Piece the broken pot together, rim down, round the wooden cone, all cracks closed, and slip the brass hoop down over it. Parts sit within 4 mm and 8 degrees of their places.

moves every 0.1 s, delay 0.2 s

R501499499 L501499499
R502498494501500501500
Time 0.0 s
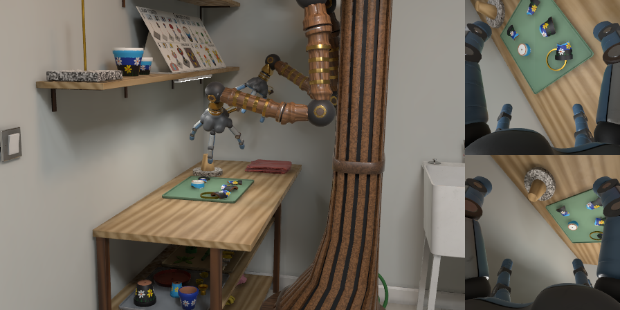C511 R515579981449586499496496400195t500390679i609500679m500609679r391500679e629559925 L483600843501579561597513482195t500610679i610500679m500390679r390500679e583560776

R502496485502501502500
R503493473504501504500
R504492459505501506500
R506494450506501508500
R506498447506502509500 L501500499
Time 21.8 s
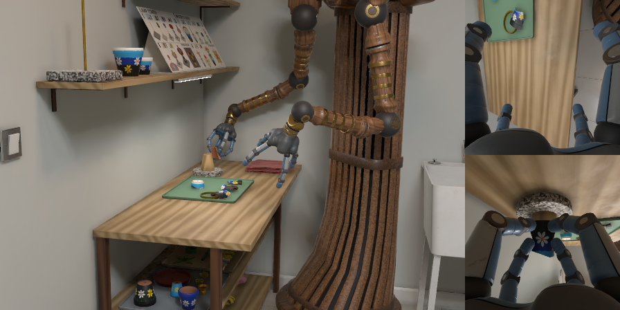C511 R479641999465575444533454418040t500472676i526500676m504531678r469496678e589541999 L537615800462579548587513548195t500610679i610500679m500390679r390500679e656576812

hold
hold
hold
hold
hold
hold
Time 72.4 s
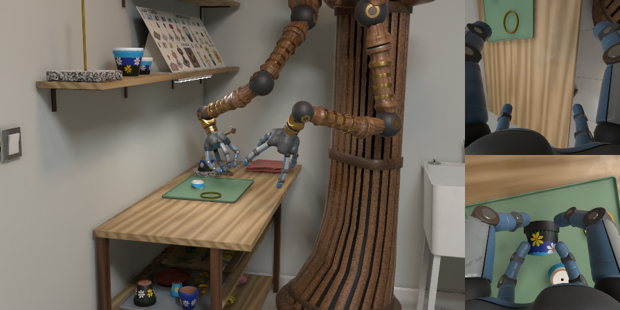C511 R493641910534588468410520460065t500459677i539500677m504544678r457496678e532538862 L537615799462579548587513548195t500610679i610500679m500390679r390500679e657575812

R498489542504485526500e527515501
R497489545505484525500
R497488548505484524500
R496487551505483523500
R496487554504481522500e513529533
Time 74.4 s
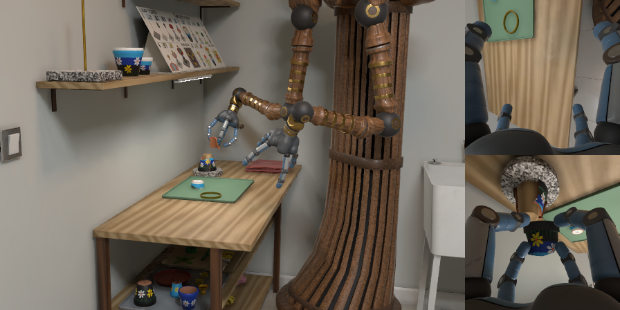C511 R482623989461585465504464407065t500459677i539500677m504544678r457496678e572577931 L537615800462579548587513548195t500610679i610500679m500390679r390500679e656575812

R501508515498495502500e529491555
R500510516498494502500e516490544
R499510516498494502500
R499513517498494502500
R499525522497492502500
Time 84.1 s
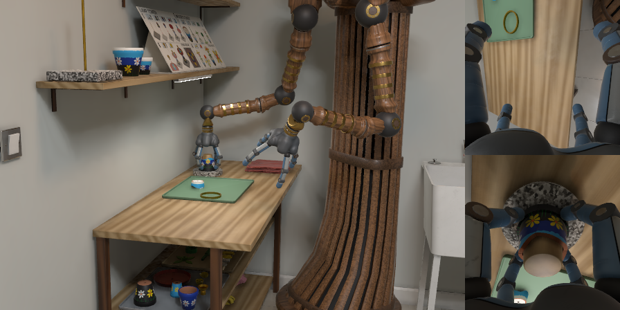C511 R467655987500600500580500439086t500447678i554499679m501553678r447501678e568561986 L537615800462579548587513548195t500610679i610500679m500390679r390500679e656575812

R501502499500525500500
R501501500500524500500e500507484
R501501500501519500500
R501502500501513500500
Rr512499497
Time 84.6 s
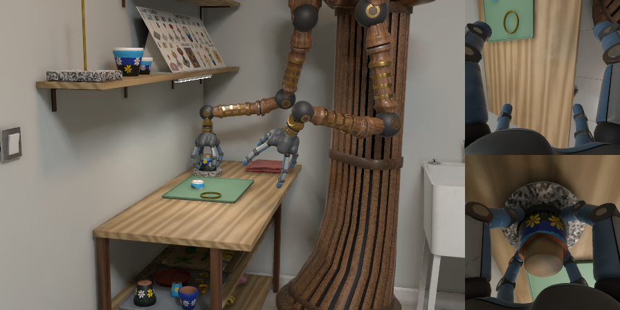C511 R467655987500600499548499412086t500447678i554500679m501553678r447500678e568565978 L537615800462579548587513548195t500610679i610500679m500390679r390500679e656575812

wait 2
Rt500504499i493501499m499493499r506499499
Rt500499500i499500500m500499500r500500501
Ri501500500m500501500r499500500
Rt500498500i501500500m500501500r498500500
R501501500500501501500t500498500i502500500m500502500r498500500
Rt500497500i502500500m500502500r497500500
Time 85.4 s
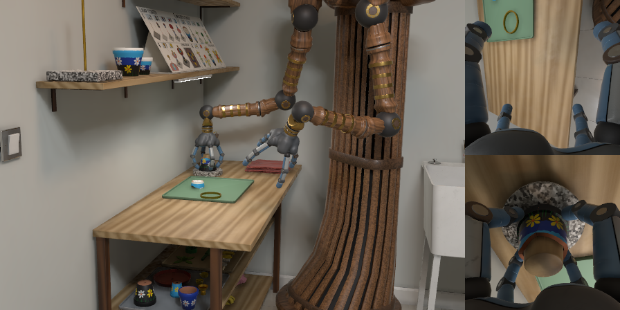C511 R467655987500600500534500406089t500446678i555500679m501555679r446501679e568566976 L537615800462579548587513548195t500610679i610500679m500390679r390500679e656575812

Rt500493500i507500500m499508500r493500500
R502499499i507500500m499508500
Ri505500500m499505500
Rr498499500
hold
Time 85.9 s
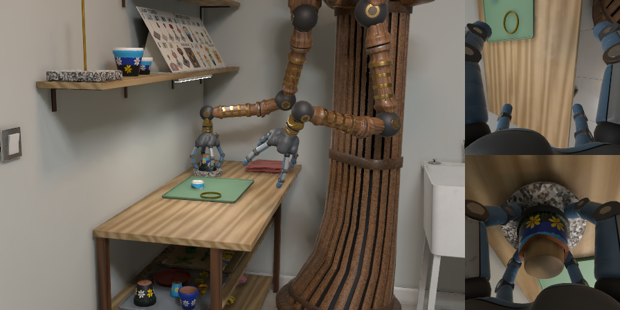C511 R467656987500600500533500406103t500439678i561500679m501561679r440501679e569567975 L537615800462579548587513548195t500610679i610500679m500390679r390500679e656575812

hold
R501491500t500505500i494500500m500495500r505500500
R501481500t500511500i489500500m500489500r511500500
R501469500t500511500i488500500m500488500r512500500
R501459497t500506500i494500500m500493500r506500500e504500502
R501454490501502504500t500507498i489500497m500489497r511500497
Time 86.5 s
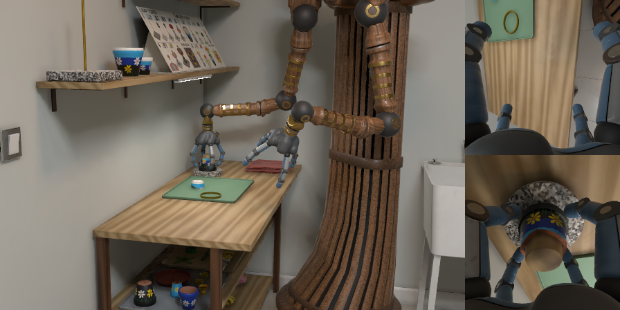C511 R467653987500600500533500406101t500441679i560500679m500561679r440500679e570566976 L537615800462579548587513548195t500610679i610500679m500390679r390500679e656575812

R501457480501504509500t500501500i498500500m500498500r501500500
R502472475501505511500t500502500i495500499m500496499r504500499
R501487474501505511500t500511497i484500495m500484495r516500495e521511472
R499494473500506511500t500500501i499500500m500499500r500500501e521505485
R498498470500506511500t500507499i490500498m500490498r510500498e522499503
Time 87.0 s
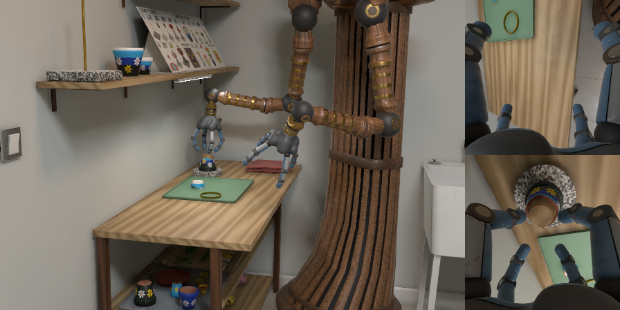C511 R466631980487599502528505404077t500451678i548500678m500548678r452500678e579571968 L537615800462579548587513548195t500610679i610500679m500390679r390500679e656576812

R499502465500507511500t500495503i509500504m500509504r491500504e522498506
R499506454498509510500t500497501e518501496
R497508444496511509500i508500502r492500502
R495510438496511505500
R495510438495511500500m500501500e488510463
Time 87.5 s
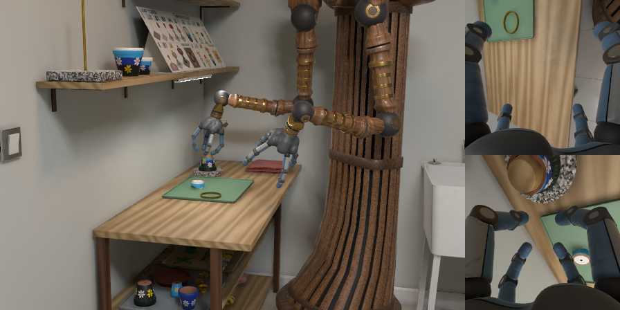C511 R464631961467594505512510401071t500454679i544500678m500545678r456500678e591572965 L537615800462579548587513548195t500610679i610500679m500390679r390500679e656575812

R495511441495511495500e479512452
R494512446495511490500e469510443
R494513450495510486500
R496513457496509485500
R497512463497507485500
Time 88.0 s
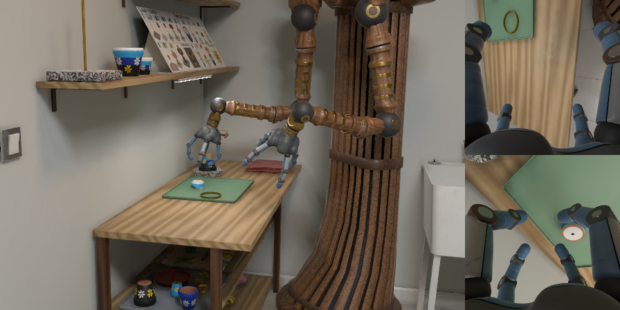C511 R461638928471596504490501401076t500453679i547500679m500548679r452500679e583577944 L537615799462579548587513548195t500610679i610500679m500390679r390500679e656576812

R497509471498506486500
R498506479499504489500e471492465
R499504488499502493500
hold
R501499500
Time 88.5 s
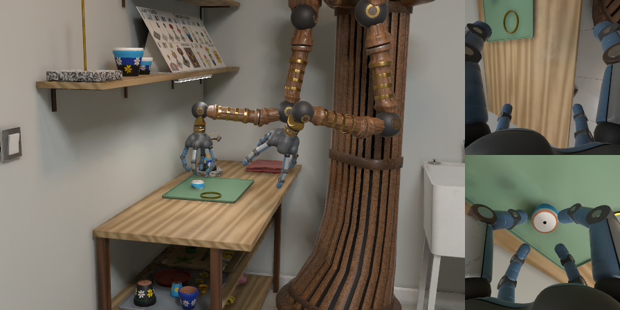C511 R459645908498600501477500403076t500453679i547500679m500548679r452500679e565575915 L537615799462579548587513548195t500610679i610500679m500390679r390500679e657575812

hold
hold
hold
hold
R500500501
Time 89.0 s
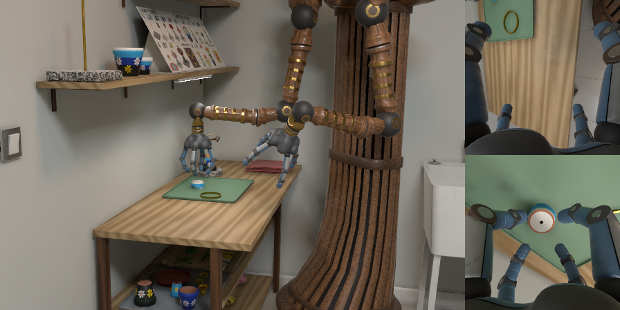C511 R459645907500600500477500403076t500453679i547500679m500548679r452500679e563574914 L537615800462579548587513548195t500610679i610500679m500390679r390500679e657575812

hold
hold
R501501501
R501509501
R500517501
R500522501
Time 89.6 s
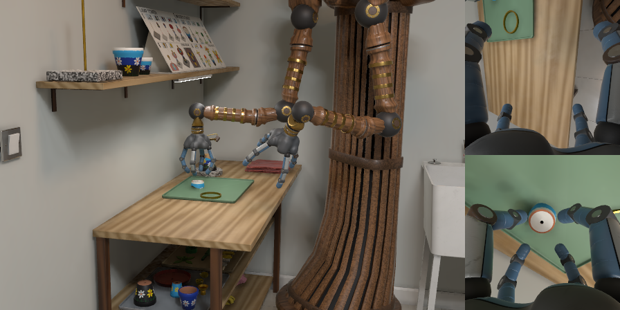C511 R459645908500600500477500403076t500453679i547500679m500548679r452500679e563574914 L537615800462579548587513548195t500610679i610500679m500390679r390500679e657575812

R501524500
R501519500500501501500
R501513501
R502506501
hold
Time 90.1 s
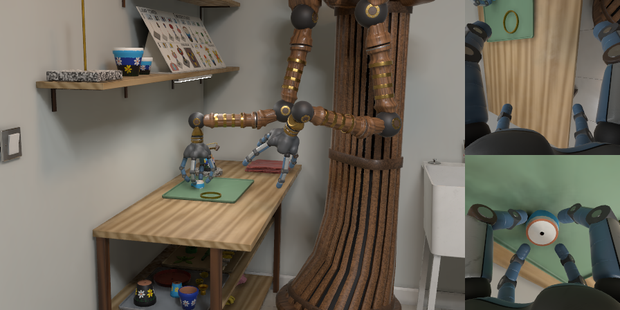C511 R458657908500600500476500403076t500453679i547500679m500548679r452500679e562574913 L537615799462579548587513548195t500610679i610500679m500390679r390500679e657575812

hold
hold
Rt500503500i498500500m500497500r502500500
Rt500508500i492500500m500491500r508500500
Rt500512500i488500500m500488500r512500500
Rt500512500i488500500m500488500r512500500
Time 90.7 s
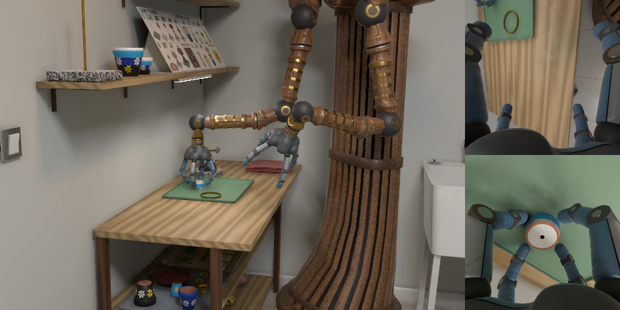C511 R458659908500600500476500403075t500453679i547500679m500548679r452500679e562574914 L537615800462579548587513548195t500610679i610500679m500390679r390500679e657575812

Rt500501499i498500499m500497499r502500499
Rt500502498i496500498m500494497r504500498
Rt500505497i493500496m500491495r507500496
R500494500
R500487500
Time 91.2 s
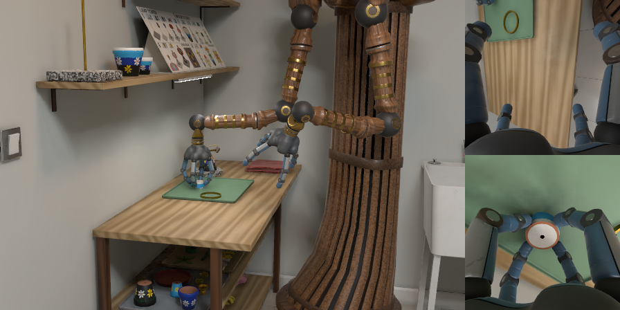C511 R458659908500600500476500403058t500461679i539500679m500539679r461500679e562574914 L537615800462579548587513548195t500610679i610500679m500390679r390500679e657575812

R501479500i494501498
R501473501m500493498
R501474500
R501480500
R501490500
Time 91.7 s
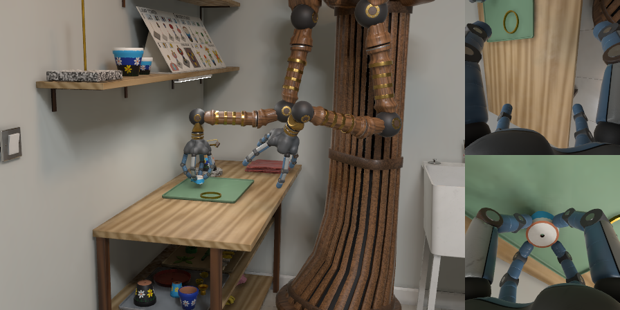C511 R458650908499600500476500403055t500463678i537500678m500537678r462500678e563574914 L537615800462579548587513548195t500610679i610500679m500390679r390500679e657575812

R501497501
hold
Ri495499498
R501498501
R501495507500498500500
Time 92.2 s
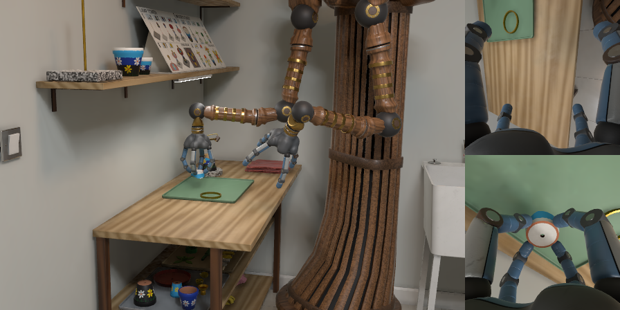C511 R458645908500600500476500403055t500463678i537500678m500537678r462500678e563574914 L537615799462579548587513548195t500610679i610500679m500390679r390500679e657575812

R502491516500496500500
R504486528500494500500
R506482540500491500500
R506480549500489500500
R506479555500488499500
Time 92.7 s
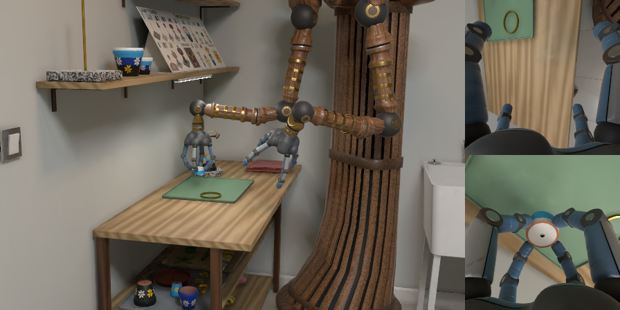C511 R459642913500600500480500402055t500463678i537499678m500537678r462500678e564575917 L537615799462579548587513548195t500610679i610500679m500390679r390500679e657575812

R507481557500488499500
R507483557500487500500e492499502
R507484558500487500500
R507484558501487500500
R507485559501487500500
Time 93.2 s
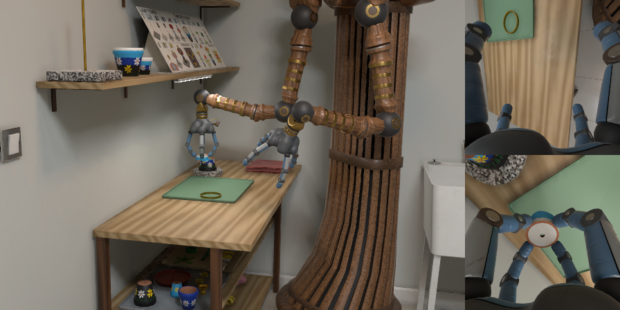C511 R462631945500600499505499400055t500463678i537499678m500537678r462500678e563575922 L537615800462579548587513548195t500610679i610500679m500390679r390500679e657575812

R507488557501487500500
R506497552501489500500i496500499m499494498r505499499
R505506544501490500500
R504508532501493500500
R503506520501496500500
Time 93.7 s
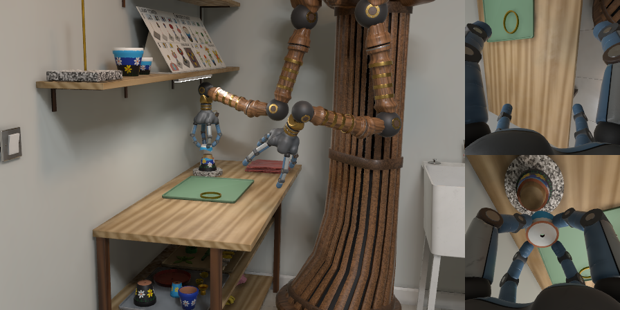C511 R466625977500600499529499404055t500463678i537499678m500537678r462500678e553573924 L537615800462579548587513548195t500610679i610500679m500390679r390500679e657575812

R502503509502498500500
hold
hold
hold
hold
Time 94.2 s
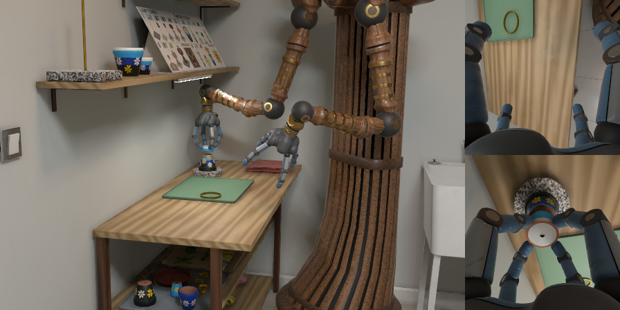C511 R467628987501600499537499407055t500463678i537500678m500537678r462499678e550572927 L537615800462579548587513548195t500610679i610500679m500390679r390500679e656575812

hold
R501504500
R501510499499499500500
R501513499
R501512499
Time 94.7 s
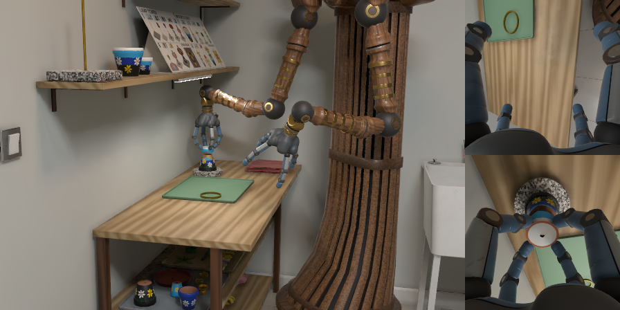C511 R467629987501600500537500407055t500463678i537500678m500537678r462499678e550572927 L537615800462579548587513548195t500610679i610500679m500390679r390500679e656575812

R501510500
R501508500e500500497
R501507500e500500497
R501506499e501500499
Re501500500
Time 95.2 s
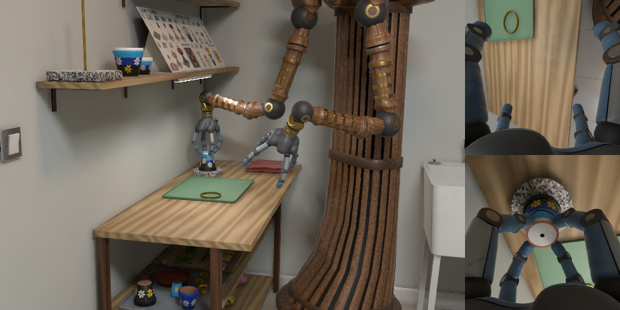C511 R467636987501600499538499407055t500463678i537500678m500537678r462499678e551572927 L537615800462579548587513548195t500610679i610500679m500390679r390500679e656575812

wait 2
Rt500504498i497499498m500496498r504500498
Rt500501500i499500500m500499500r501500500
Rt500499500i501500500m500501500r499500500
Rt500499500i501500500m500501500r499500500
Rt500498500i502500500m500502500r498500500
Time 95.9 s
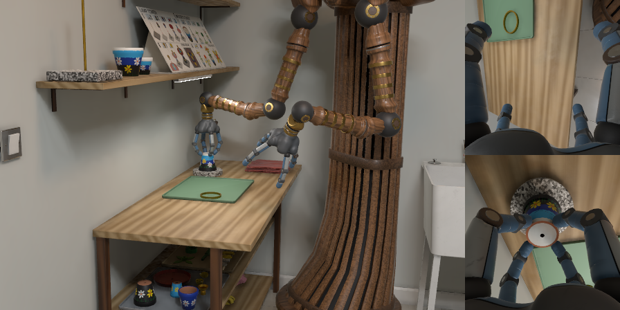C511 R467638987501600499538499407056t500462678i537500678m500538678r462499678e551572927 L537615800462579548587513548195t500610679i610500679m500390679r390500679e656575812

Rt500497500i503500500m500503500r497500500
Rt500494500i506500500m500506500r494500500
Rt500494500i506500500m500506500r494500500
Rm500505500
Rt500498500i503500500
Ri502500500
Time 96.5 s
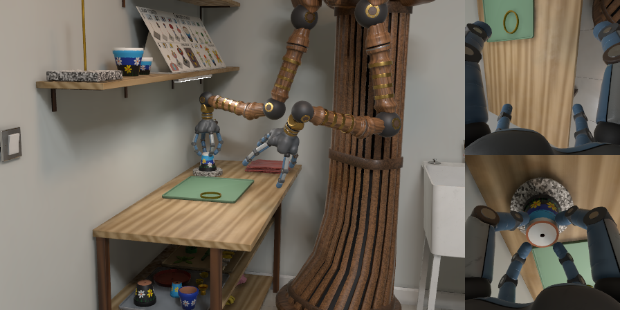C511 R467638987501600499538499407068t500456679i543500678m500544678r456499678e551572927 L537615800462579548587513548195t500610679i610500679m500390679r390500679e656575812

Ri501500500r499501500
Ri501500500
Ri501500500
Ri500500501
hold
hold
hold
R502499500
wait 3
R501490499t500494500i506500500m500506500r494500500
R501482497500500501500t500488500i512500500m500512500r488500500
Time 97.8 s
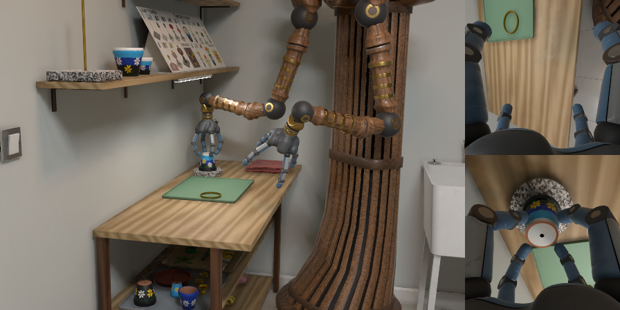C511 R467638987501600499538499407073t500454679i546500679m500546678r453500678e551572927 L537615800462579548587513548195t500610679i610500679m500390679r390500679e656575812

R503479485500500505500t500485500i515500499m500515500r485500500
R505480472500499510500i511500500
R507486464500498512500
R506494461499498512500m500503500
R506498460499499512500
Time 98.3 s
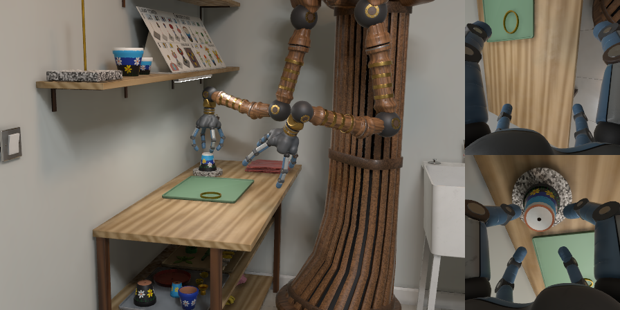C511 R467630980493600500538503408101t500439679i560500679m500560679r440500679e561575928 L537615800462579548587513548195t500610679i610500679m500390679r390500679e657575812

R506500453498498512500
R506502443498497512500e549496528
R507504437499498511500e540495521
R508505435499498509500
R508507434499497506500
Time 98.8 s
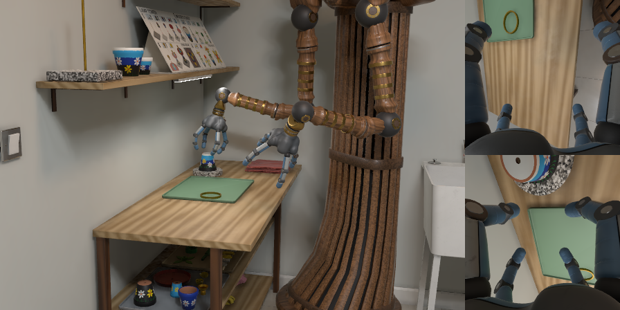C511 R469628955471596500540512409105t500438679i562500679m500563679r438500678e592576943 L537615800462579548587513548195t500610679i610500679m500390679r390500679e656575812

R507508435499497503500
R506510436500497500500
R505512437500497497500
R505513438500498494500
R505514438500498492500
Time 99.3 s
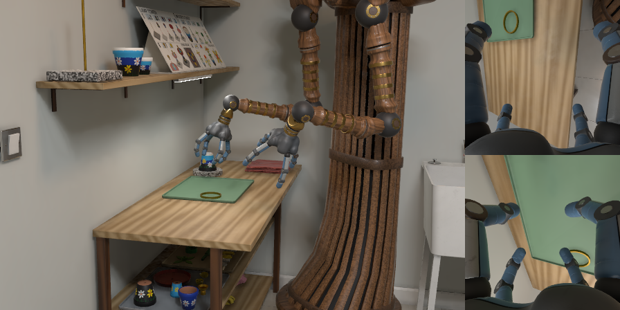C511 R472632922462593499542516411106t500438679i562500679m500563679r438500678e598575947 L537615800462579548587513548195t500610679i610500679m500390679r390500679e656576812

R505515438501497489500
R504516439501497486500
R503516443500497485500
R503516450500498485500
R503512463500499488500
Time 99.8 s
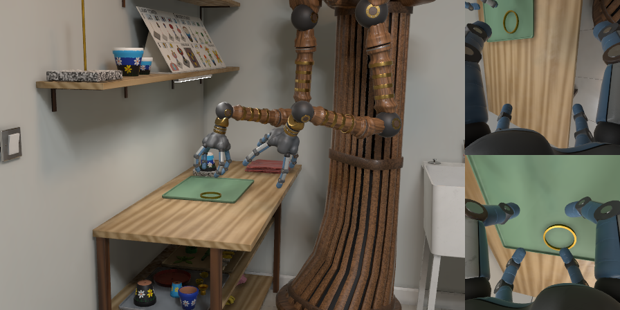C511 R475641884480598500549510413106t500438679i562500679m500563679r438500678e581578931 L537615799462579548587513548195t500610679i610500679m500390679r390500679e656575812

R502507476500499492500
R502504488500499495500
hold
hold
hold
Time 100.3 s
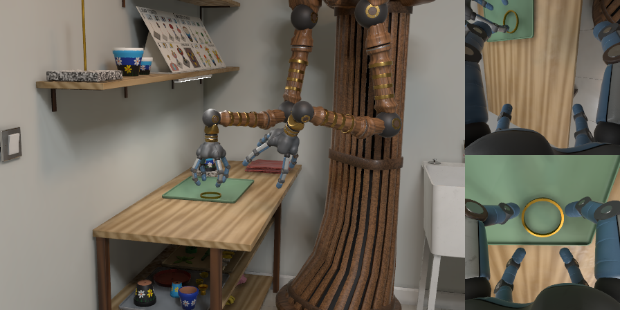C511 R476648865499600501552501414106t500438679i562500679m500563679r438500678e567575916 L537615799462579548587513548195t500610679i610500679m500390679r390500679e657575812

hold
hold
hold
R500500501
hold
hold
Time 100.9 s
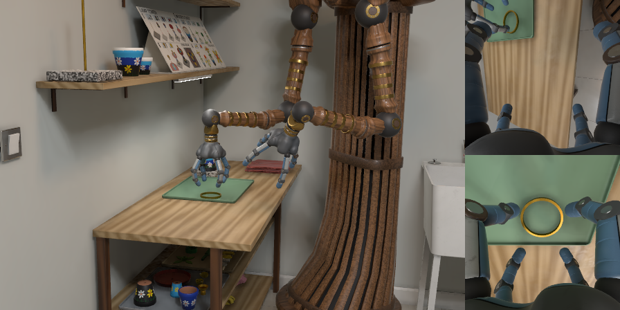C511 R476648865500600500552500414106t500438679i562500679m500563679r438500678e567575916 L537615799462579548587513548195t500610679i610500679m500390679r390500679e657575812

R500508501
R500518500
R500524500
R501524501
R501519501
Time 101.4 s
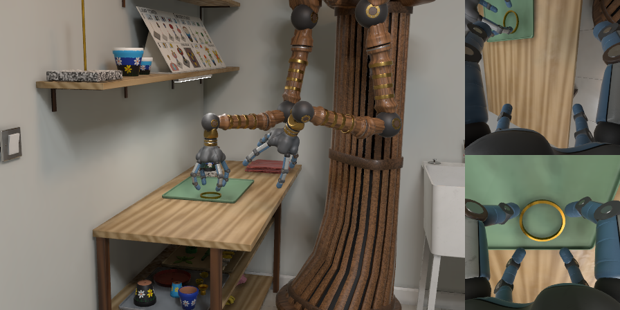C511 R476652865500600500552500414106t500438679i562500679m500563679r438500678e566575916 L537615799462579548587513548195t500610679i610500679m500390679r390500679e657575812

R501513501499500501500
R501506501
hold
hold
Rt500502500i497500500m500498500r502500500
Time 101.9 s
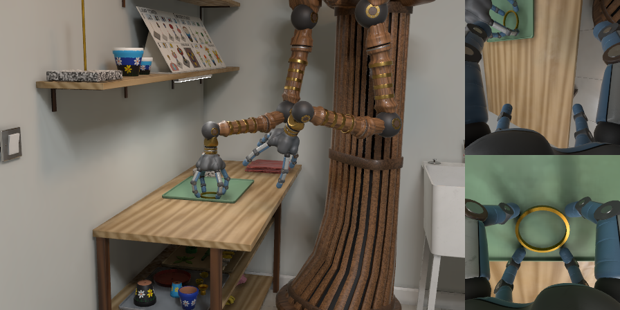C511 R476662865500600500552500415106t500438679i562500679m500563679r438500678e566575915 L537615799462579548587513548195t500610679i610500679m500390679r390500679e657575812

Rt500508500i492500500m500492500r508500500
Rt500512500i488500500m500488500r512500500
Rt500512500i488500500m500488500r512500500
Rt500501500i499500500m500499500r500499500
Rt500509497i486500496m500486496r513500496
Rt500519493i472500490m500472490r528500490
Rt500527490i462500485m500462485r537500485
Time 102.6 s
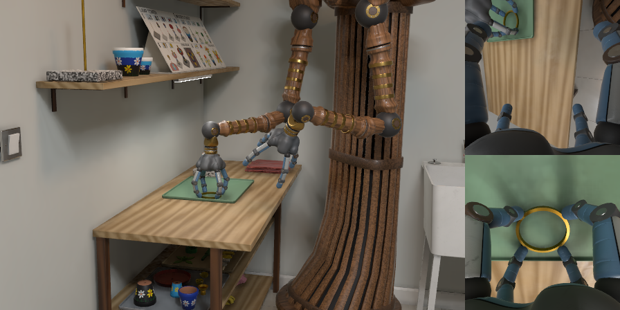C511 R476662865500600500552500415091t500445679i555500679m500556679r444500679e566575915 L537615799462579548587513548195t500610679i610500679m500390679r390500679e657575812

Rr536500487
R501498501t500516495i473501491m500475492r524500492
R501492501t500514495i472502490m500475491r526501491
R500480501t500515494i471501489m500474490r527501490
R500472501t500516494i470501488m500473489r528501489
R501473501t500517494i469501488m501472489r529501489
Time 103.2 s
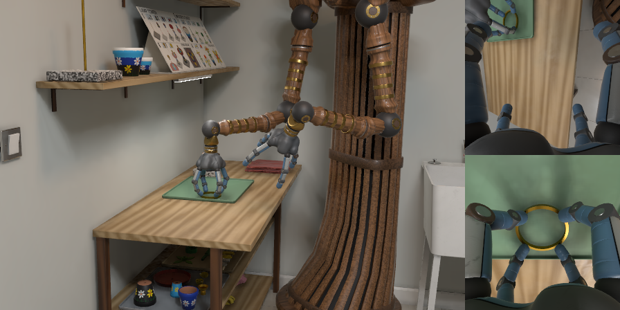C511 R476660865500600500552500415075t500453677i549499677m500548677r451499677e566575916 L537615799462579548587513548195t500610679i610500679m500390679r390500679e656576812

R501479500m501471488r530501488
R500489500
hold
hold
R501499501
